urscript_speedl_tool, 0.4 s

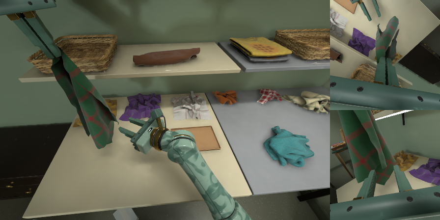R -131 362 276, -85 19 49, 51 1 86, 39. L -235 105 274, -2 98 21, -90 7 -44, 2. Base. Head 6 46. Camera 1409, 0 72 70, 100 0 0

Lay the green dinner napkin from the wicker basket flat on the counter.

speedl(in_tool([0.009, -0.006, 0.016, -0.08, 0.03, 0.01]), a=5) # right
rq_move(164) # right
speedl(in_tool([0.000, 0.000, 0.000, 0.00, 0.00, 0.00]), a=5) # left
rq_move(248) # left
set_base([0.000, 0.000, 0.000])
set_head([0.00, 0.00])
